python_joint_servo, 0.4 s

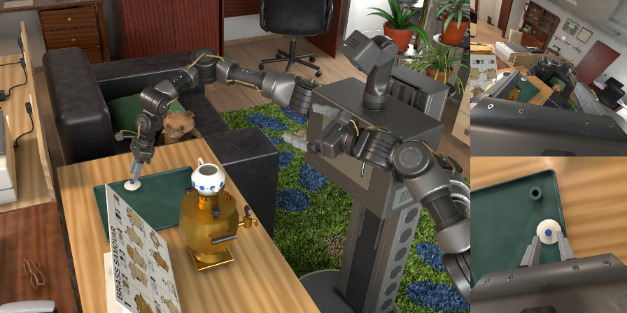R joints 105 61 -121 84 -57 -2 -57, 590 -549 63, 34 -6 -94, -17 -99 0, 32. L joints 98 51 -45 142 -39 -1 -32, 362 60 503, 25 -97 -7, -93 -26 28, 110. Torso joints 642. Base. Camera 1052 829 1094, -45 -70 -56, -84 54 1
right.servo_j([1.837, 1.068, -2.109, 1.458, -0.986, -0.027, -1.001])
right.gripper.move(0.032)
left.servo_j([1.714, 0.883, -0.793, 2.484, -0.685, -0.026, -0.555])
left.gripper.move(0.110)
torso.move(0.642)
base.move(0.000, 0.000, 0.000)

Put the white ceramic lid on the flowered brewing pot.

right.servo_j([1.774, 1.040, -2.108, 1.408, -0.933, -0.028, -1.004])
left.servo_j([1.715, 0.883, -0.792, 2.485, -0.686, -0.027, -0.553])
